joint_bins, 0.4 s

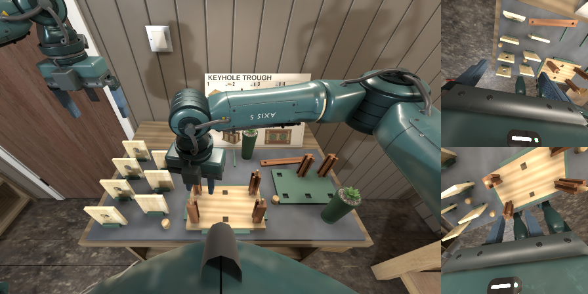R joints 91 8 -92 105 -90 88 -73, 344 49 187, 0 0 -100, -18 -98 0, 43. L joints 106 54 -90 93 -80 102 -140, 475 295 310, -1 0 -100, 0 -100 0, 110. Torso joints 445. Base. Head 0 45. Camera 111 0 555, 71 0 -71, 0 -100 0

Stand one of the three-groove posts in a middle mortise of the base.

129 183 129 143 130 131 160 99 128 128 128 128 128 128 128 255 128 128 128 128 128 128
